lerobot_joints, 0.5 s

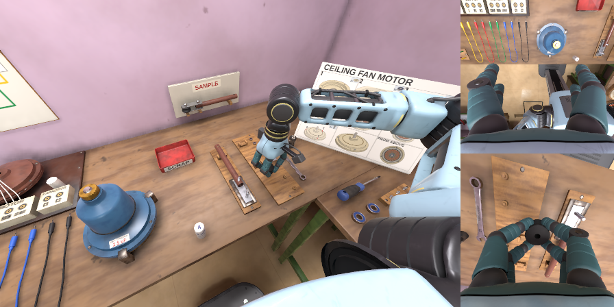R joints 114 75 -115 126 94 -85 -53, 381 -281 90, 0 0 -100, -23 97 0, 10, tips 19 -13 130, 19 14 131, -19 11 130, -19 -11 130. L joints 160 31 -129 70 -39 115 -60, 412 240 459, 0 0 -100, 0 -100 0, 112, tips 19 66 131, 19 -66 131, -19 -66 131, -19 66 131. Torso joints 616. Base. Head -25 47. Camera 125 -35 516, 62 -29 -73, -42 -91 0
{"right_j1.pos": 114.1, "right_j2.pos": 75.0, "right_j3.pos": -114.5, "right_j4.pos": 126.5, "right_j5.pos": 94.0, "right_j6.pos": -85.4, "right_j7.pos": -53.4, "right_grip.pos": 9, "right_thumb_x.pos": 18.9, "right_thumb_y.pos": -12.8, "right_thumb_z.pos": 130.1, "right_index_x.pos": 18.6, "right_index_y.pos": 13.8, "right_index_z.pos": 130.8, "right_middle_x.pos": -18.6, "right_middle_y.pos": 10.8, "right_middle_z.pos": 129.7, "right_ring_x.pos": -18.6, "right_ring_y.pos": -10.7, "right_ring_z.pos": 129.5, "left_j1.pos": 160.1, "left_j2.pos": 30.6, "left_j3.pos": -129.2, "left_j4.pos": 69.6, "left_j5.pos": -38.8, "left_j6.pos": 115.4, "left_j7.pos": -60.3, "left_grip.pos": 100, "left_thumb_x.pos": 18.6, "left_thumb_y.pos": 66.1, "left_thumb_z.pos": 131.0, "left_index_x.pos": 18.6, "left_index_y.pos": -66.1, "left_index_z.pos": 131.0, "left_middle_x.pos": -18.6, "left_middle_y.pos": -66.1, "left_middle_z.pos": 131.0, "left_ring_x.pos": -18.6, "left_ring_y.pos": 66.1, "left_ring_z.pos": 131.0, "t1.pos": 615.9, "forward.pos": 0.0, "left.pos": 0.0, "turn_left.pos": 0.0, "pan.pos": -25.0, "tilt.pos": 47.0}

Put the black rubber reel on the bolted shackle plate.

{"right_j1.pos": 113.0, "right_j2.pos": 62.1, "right_j3.pos": -115.0, "right_j4.pos": 132.8, "right_j5.pos": 95.2, "right_j6.pos": -79.5, "right_j7.pos": -35.0, "right_grip.pos": 0, "right_thumb_x.pos": 18.5, "right_thumb_y.pos": -1.9, "right_thumb_z.pos": 125.5, "right_index_x.pos": 18.6, "right_index_y.pos": -6.0, "right_index_z.pos": 121.8, "right_middle_x.pos": -18.6, "right_middle_y.pos": -3.2, "right_middle_z.pos": 123.3, "right_ring_x.pos": -18.6, "right_ring_y.pos": 3.0, "right_ring_z.pos": 123.3, "left_j1.pos": 160.2, "left_j2.pos": 30.6, "left_j3.pos": -129.2, "left_j4.pos": 69.6, "left_j5.pos": -38.7, "left_j6.pos": 115.4, "left_j7.pos": -60.3, "left_grip.pos": 100, "left_thumb_x.pos": 18.6, "left_thumb_y.pos": 66.1, "left_thumb_z.pos": 131.0, "left_index_x.pos": 18.6, "left_index_y.pos": -66.1, "left_index_z.pos": 131.0, "left_middle_x.pos": -18.6, "left_middle_y.pos": -66.1, "left_middle_z.pos": 131.0, "left_ring_x.pos": -18.6, "left_ring_y.pos": 66.1, "left_ring_z.pos": 131.0, "t1.pos": 615.7, "forward.pos": 0.1, "left.pos": 0.0, "turn_left.pos": 0.0, "pan.pos": -25.0, "tilt.pos": 47.0}
